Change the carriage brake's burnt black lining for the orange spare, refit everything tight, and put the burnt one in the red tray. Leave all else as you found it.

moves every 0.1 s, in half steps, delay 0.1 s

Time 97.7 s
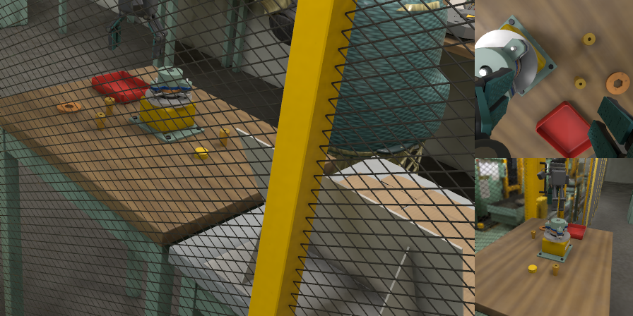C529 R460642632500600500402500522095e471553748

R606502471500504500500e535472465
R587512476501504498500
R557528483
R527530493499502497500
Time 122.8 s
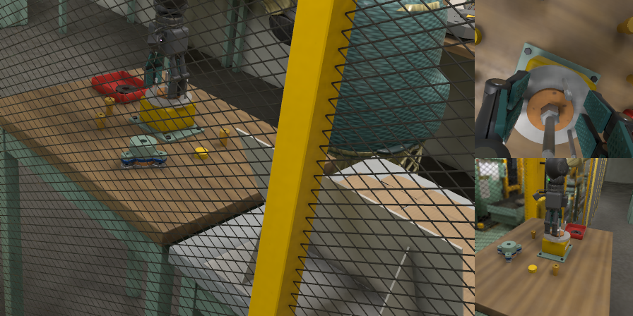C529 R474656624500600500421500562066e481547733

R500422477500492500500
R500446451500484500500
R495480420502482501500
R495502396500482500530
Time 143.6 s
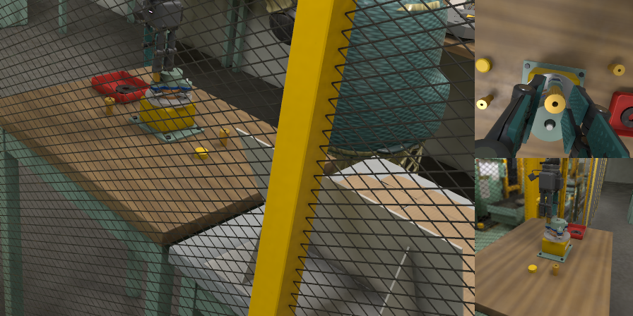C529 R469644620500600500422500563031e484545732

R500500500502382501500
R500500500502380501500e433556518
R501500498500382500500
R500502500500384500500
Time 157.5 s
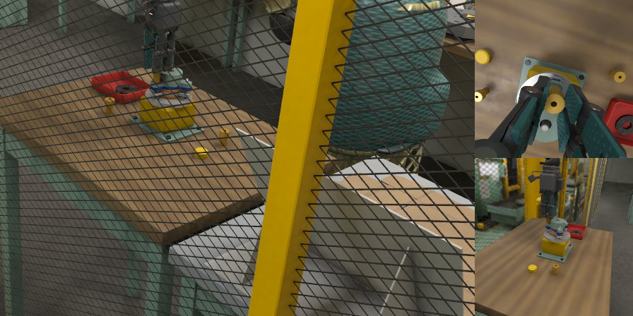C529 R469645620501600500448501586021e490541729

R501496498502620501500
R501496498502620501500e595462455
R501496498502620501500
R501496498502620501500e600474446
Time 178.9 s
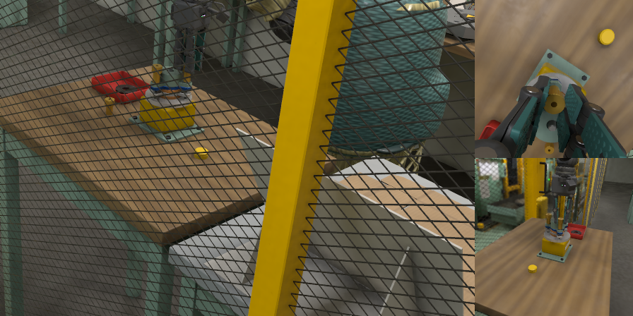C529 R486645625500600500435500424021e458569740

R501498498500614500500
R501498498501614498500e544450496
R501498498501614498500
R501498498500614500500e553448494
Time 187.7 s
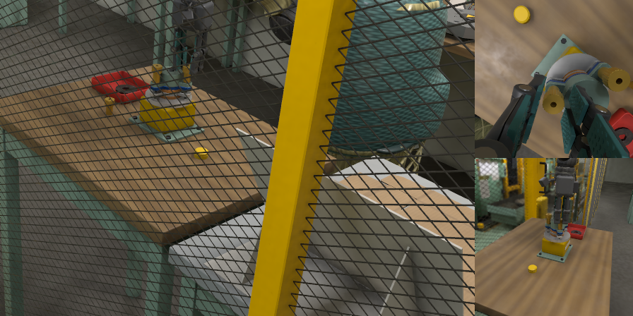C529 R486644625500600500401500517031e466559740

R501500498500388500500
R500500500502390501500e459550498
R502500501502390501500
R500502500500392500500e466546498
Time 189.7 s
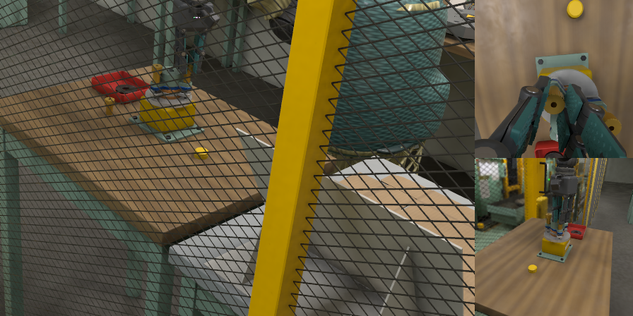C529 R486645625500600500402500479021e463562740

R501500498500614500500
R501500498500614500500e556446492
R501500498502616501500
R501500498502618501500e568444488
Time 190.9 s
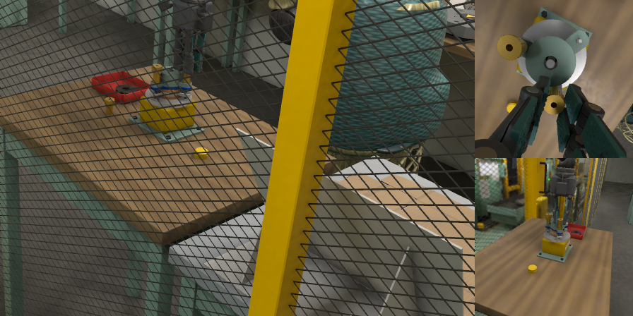C529 R486645625501600499576500565021e513530727

R503500499502570501500
R501500498502526501500
hold
hold
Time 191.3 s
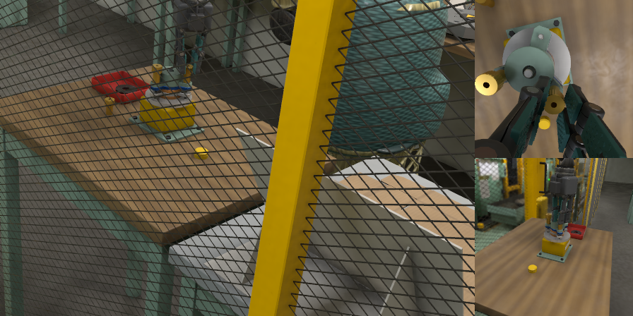C529 R486645625500600500596500527021e522527723

R503500499500448500515e449512523
R503500499500398500511e405524541
R501500498500380500500e390534546
R500500500500378500500
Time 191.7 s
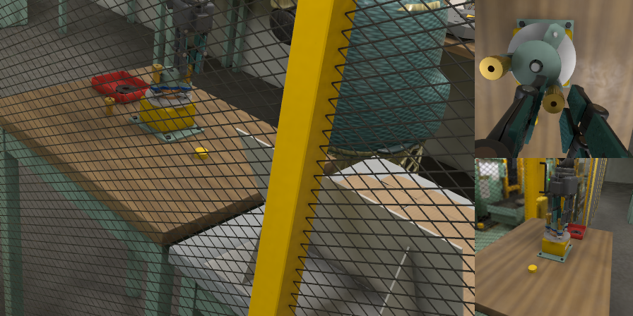C529 R487645625500600500573500568032e507532729

R500498500500380500500e397546535
R500498500500382500500
R500500500500382500500e407556526
R501502498500382500500
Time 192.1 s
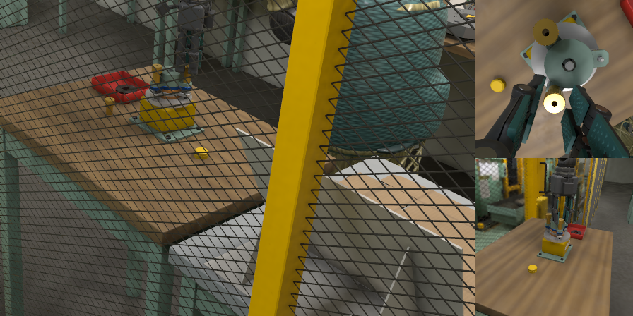C529 R486645625500600500492500600032e486542736

R500502500502380501500e418560516
R500500500502382501500
R500500500500384500500e434558509
R502500501500384500500
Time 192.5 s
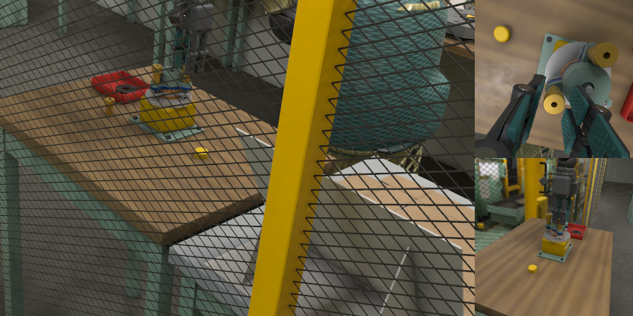C529 R486645625500600500418500557032e470554739

R500500500500386500500e446556505
R501500498500386500500
R501500498502390501500e456552499
R502500501502392501500
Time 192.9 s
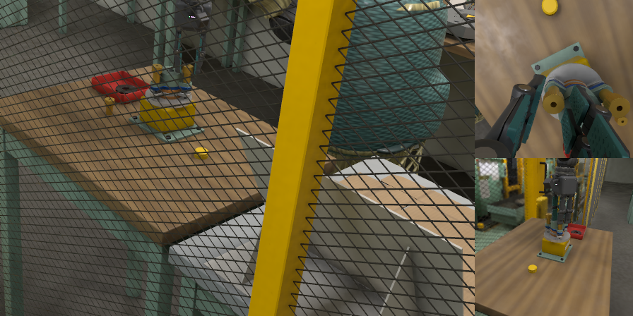C529 R486645625500600500403500475032e460566740

R500502500500392500500e463548499
R500500500500392500500
R500500500500390500500e470544496
R503500499500390500500
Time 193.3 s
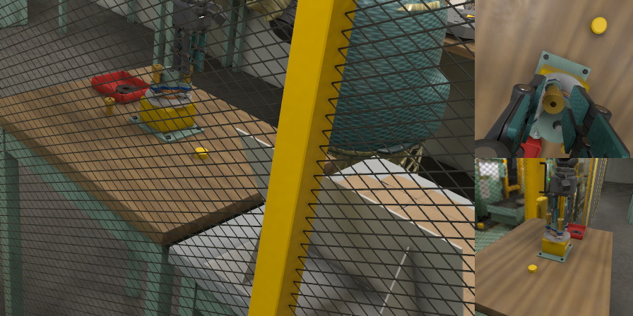C529 R486645625500600500451500413032e453575739

R500502500500390500500e473544495
R500500500500390500500
R500500500500406500469e481536493
R503500499500482500500
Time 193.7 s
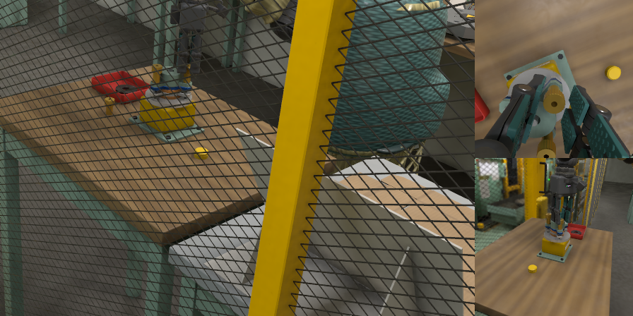C529 R486645625500600500530500405031e448583738

R503500499500564500500e511480502
R500500500500602500500
R500500500500610500500e526460504
R500500500502610501500
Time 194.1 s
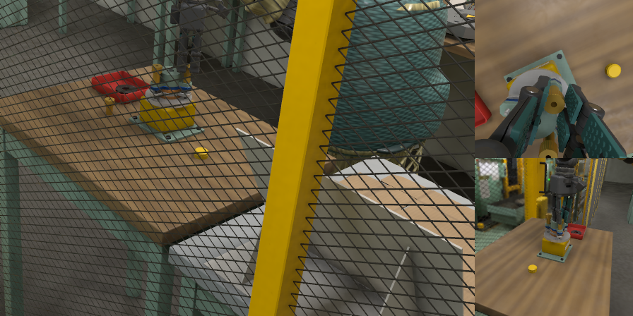C529 R486645625500600499487500401021e451577739

R501500498500610500500e529458502
R501500498500608500500
R501500498500608500500e532456501
R501500498500610500500
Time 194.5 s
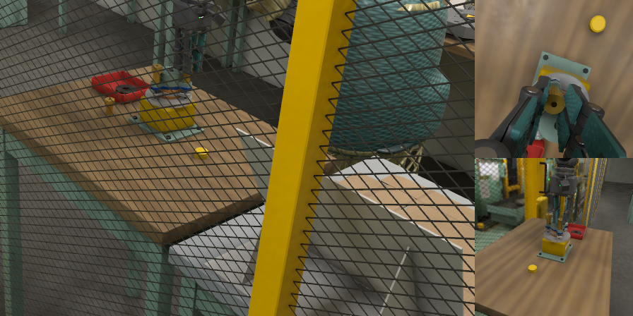C529 R486645625500600500419500442021e458568740

R501500498500612500500e540452499
R501500498500614500500
R501500498501614498500e548448494
R503500499500614500500e551448493
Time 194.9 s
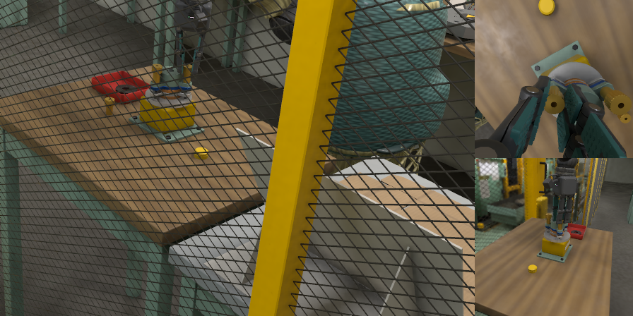C529 R486645625500600500402500521020e468557740

R503500499500616500500
R503500499500618500500e568442488
R503500499500620500500
R503500499501620498500e581444479
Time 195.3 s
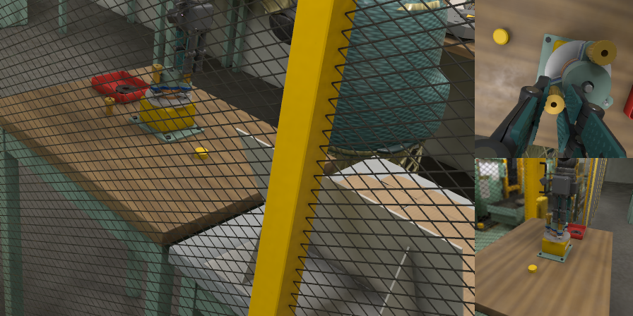C529 R486645625500600499453501588020e482545737

R503500499503620499500e584448476
R503500499502618501500
R503500499502618501500e598450466
R503500499502620501500
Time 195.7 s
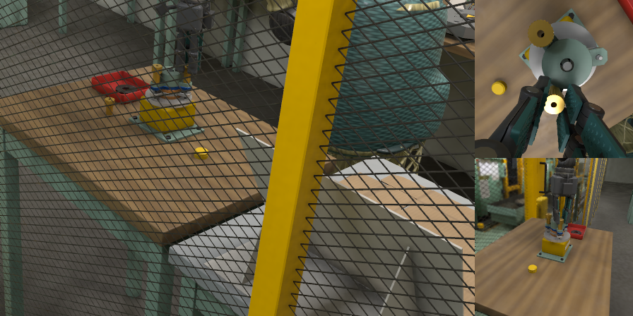C529 R486645625501600500540500592020e501534732

R503500499502620501500e605462458
R503500499502612501500
R503500499502570501500
R503500499502524501500
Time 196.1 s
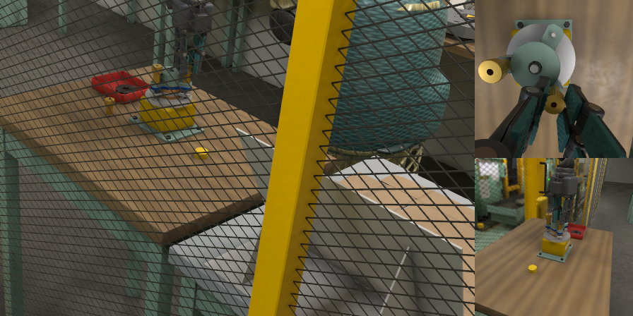C529 R486645625501600500595500532020e520528724

hold
hold
hold
R503500499500500500514
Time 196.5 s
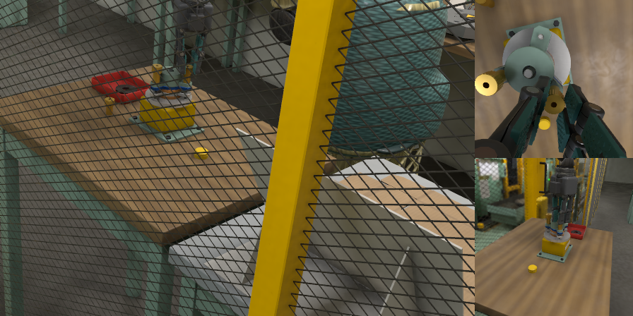C529 R486645625500600500596500528020e520528724

R503500499500500500512
hold
hold
hold
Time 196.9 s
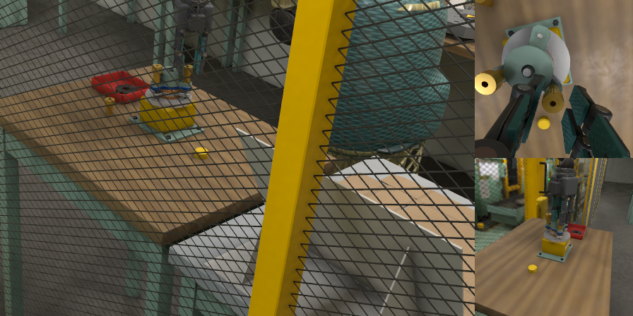C529 R487645625500600500596500528033e521528724

hold
R500494500500496500500
R497476501500482500500
R489460503500464500500e465504535
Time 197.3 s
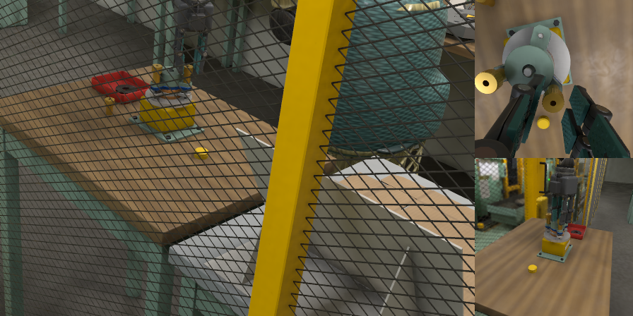C529 R487643625500600500594500533033e520528725

R463462510500436500500e425518550
R432476520500412500512e390534557
R408492524500402500500e375548560
R402500527500400500500e375558555
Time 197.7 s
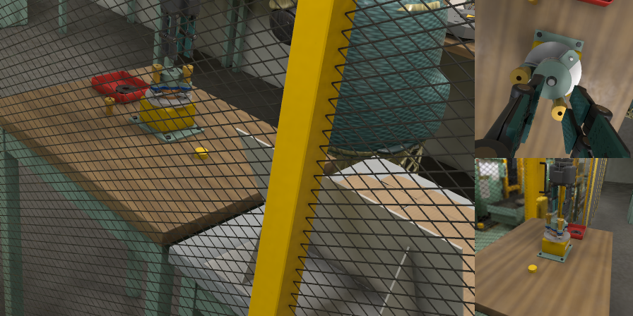C529 R474637628500600500560500580045e499534737

R402504527502400501500e383564553
R402510527502400501500e392570547
R408528524500400500500e401574540
R419550521500400500500e409576531
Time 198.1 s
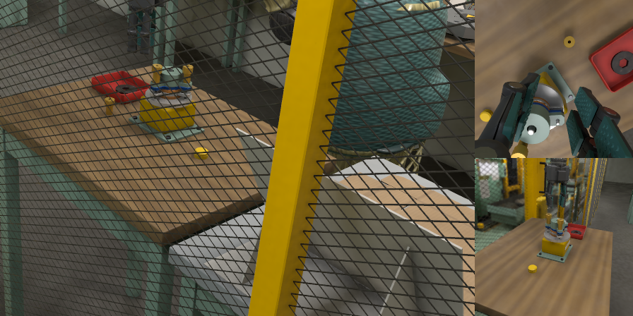C529 R453640634501600500490500600045e475549747

R437572515501400503500e417578522
R456590511501402503500e426578514
R470598507499402502500e434576509
R477594507499402502500e442572507
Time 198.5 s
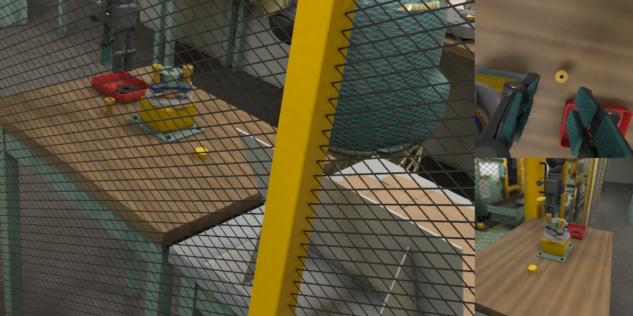C529 R442658637500600500425500566045e458566751

R485576505499408502500e453562504
R495554501500422500500e466550503
R500528500500454500500e481528500
hold
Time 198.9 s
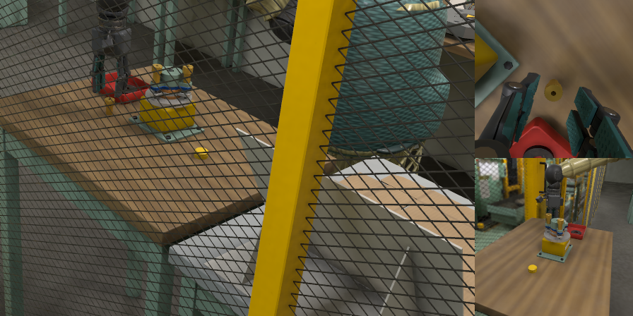C529 R440671638501600500402500517045e451577751

hold
hold
hold
hold
R503510499
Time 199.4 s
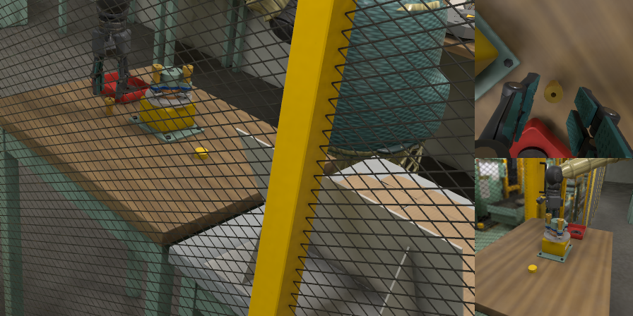C529 R440671638500600500401500517045e451577752

R504520498
R501526498
R500522500
R500514500
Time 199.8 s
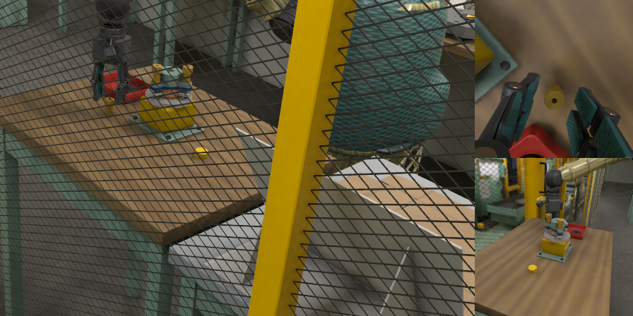C529 R440676637500600500401500517045e450578750

R501508498
R501504498
hold
R500500500500500500460
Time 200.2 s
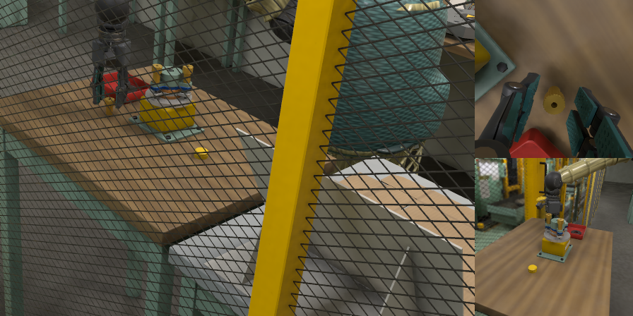C529 R440677637500600500401500517045e450578750

R500500500500500500460
R500498500500500500462
R502498501
hold
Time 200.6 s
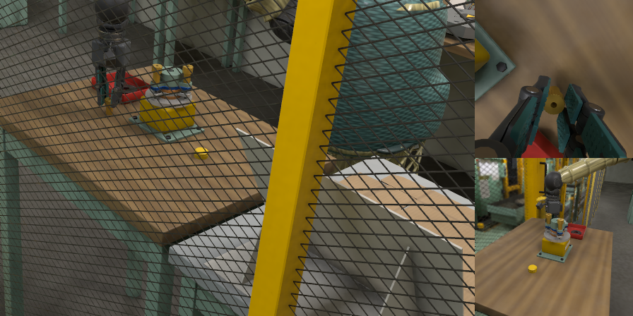C529 R440677637501600500401501517021e450578750

hold
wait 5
R503470499500470500500e495506511
R503438499501438503500e495506520
R507414500501416503500e497502524
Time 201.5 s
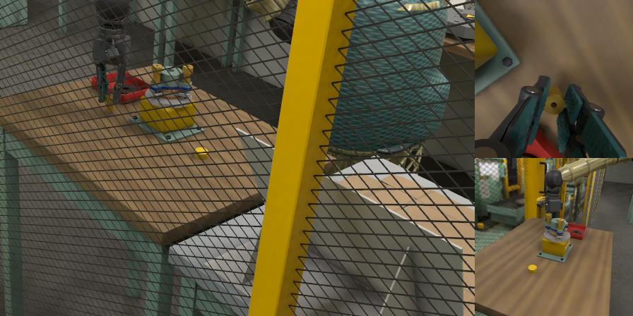C529 R440671637500600500400500495021e449579752

R514404499500404500500e500500523
R522398499501396498500e500500519
R528396500502392501500e501498514
R532396501502390501500e504496509
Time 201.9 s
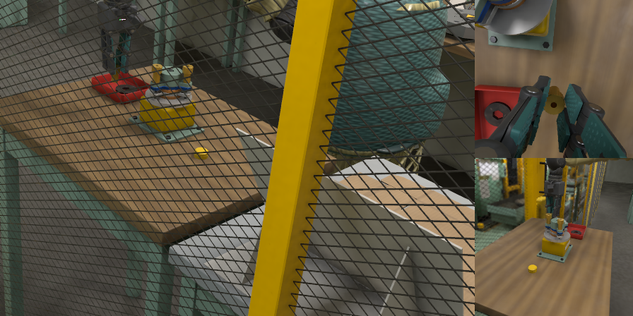C529 R444649637500600500431500428021e449579757

R538402500500392500500e504496505
R557420499500390500500e502496501
R577444500502390501500e500498496
R596472500502390501500e497504489
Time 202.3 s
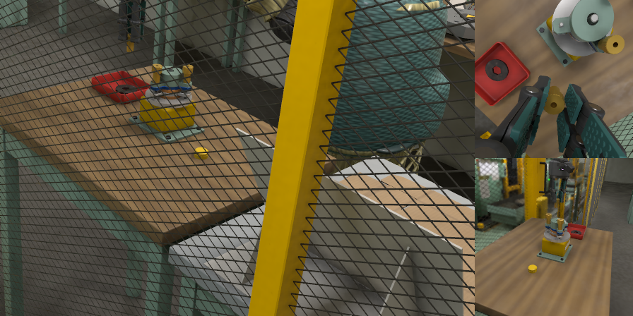C529 R456632637499600500506500400021e450578757

R599496499501392498500e492512486
R580524499501396498500e486524484
R554546500501408498500e481534486
R527548498501442498500
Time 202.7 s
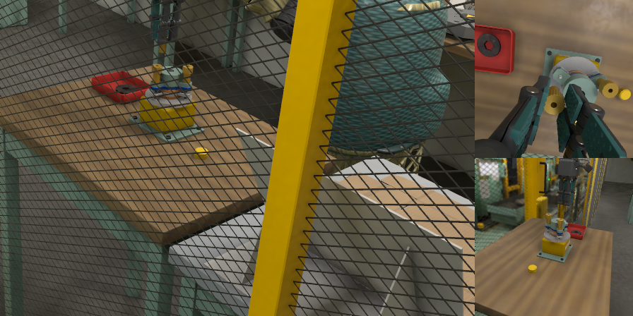C529 R472636637499600500573501432021e447582754

R510538499
R503522499500496500500
hold
R500500500
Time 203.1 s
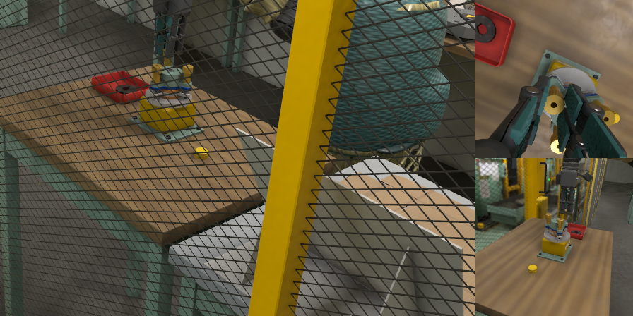C529 R474641637500600500579500439021e446584754

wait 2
R501500498
R501504498
R502506501
R502506501
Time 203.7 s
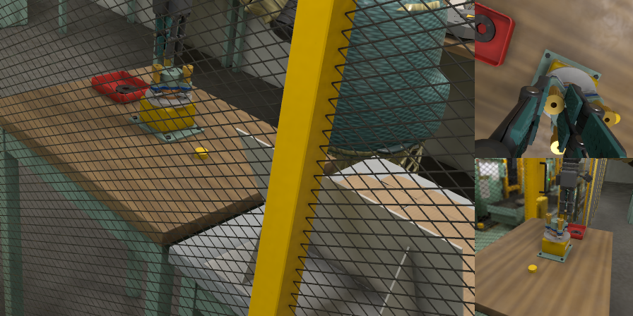C529 R474642637500600500579500439021e446585754

R500506500
R501506498
R501506498
R500508500
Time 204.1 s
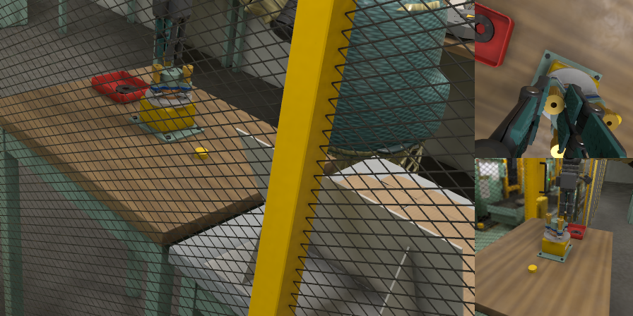C529 R474643637500600500579501439021e446585754

hold
hold
hold
R501500498498504499500
R501502498498514499500
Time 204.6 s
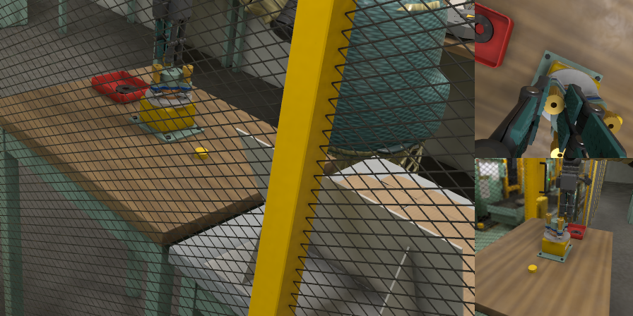C529 R474644637500600500579500439021e446585754

R501502498500550500500e506490501
R501502498500588500500
R501502498498606499500e519470504
R501502498500610500500
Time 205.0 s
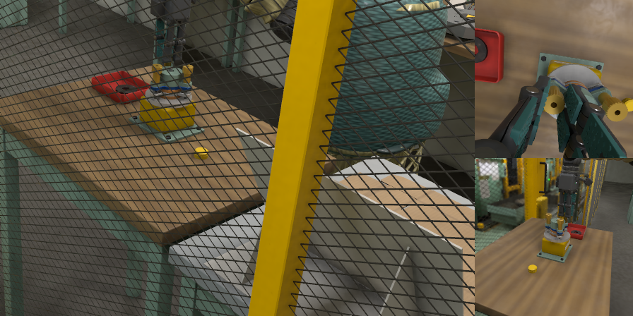C529 R474644637500600500544500410021e448581754

R501500498500610500500e521464504
R501500498500608500500
R501500498498610499500e527462502
R500500500500610500500
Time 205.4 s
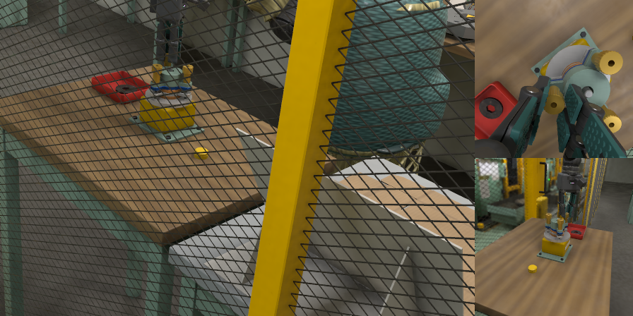C529 R474644637500600500465500406021e454572755

R500500500500610500500e531458500
R501500498500612500500
R501500498500614500500e540452496
R503500499500614500500
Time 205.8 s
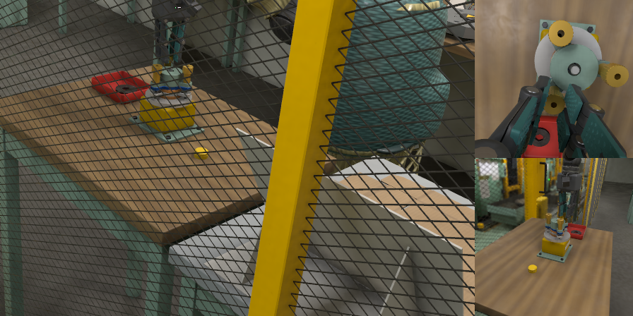C529 R474644637500600500407500463021e461563755

R502500501500614500500e547448491
R503500499500616500500
R503500499501618498500e560444482
R503500499501618498500
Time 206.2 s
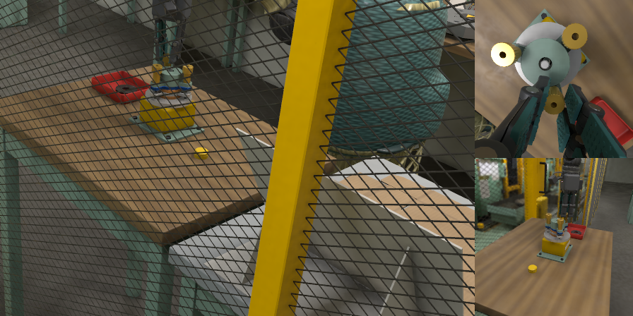C529 R474644637500600499412500547021e473551752

R503498499500618500500e573442476
R503498499502620501500
R503498499501620498500e584444466
R503498499500620500500e588448462
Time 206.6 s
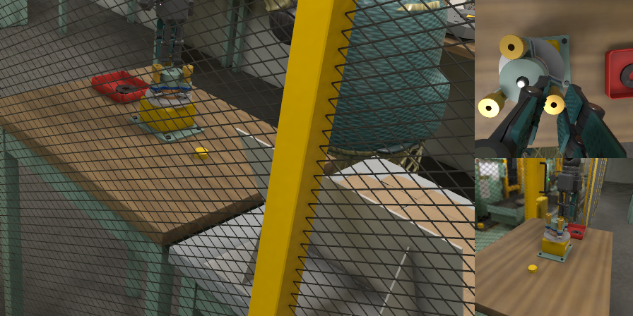C529 R474644638500600500481500598021e489539747

R503498499502620501500
R503498499502618501500e601454449
R503498499502618501500
R503498499500620500500e604466441
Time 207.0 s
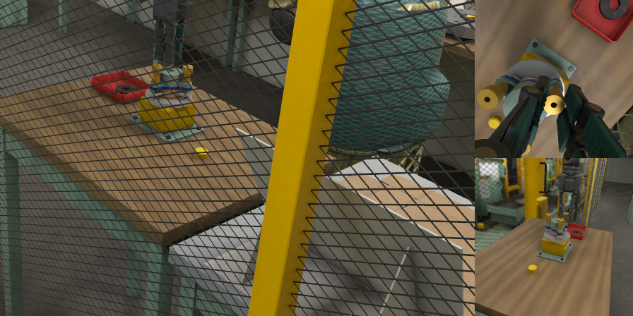C529 R474644638500600500565500576021e510529737

R503498499502612501500
R503498499502568501500
R503498499502526501500
hold
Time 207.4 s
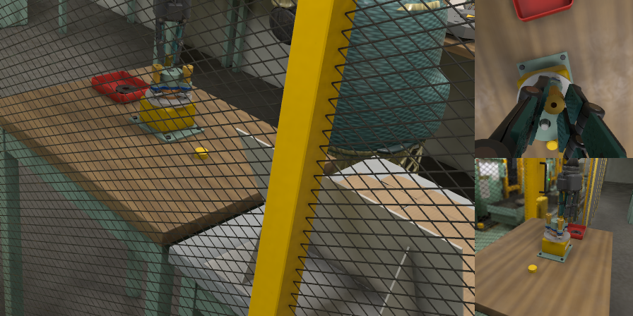C529 R474644638500600500598500522021e524525729

hold
R503498499500448500515e451510531
R503498499502398501510e407522556
R497500501500380500500
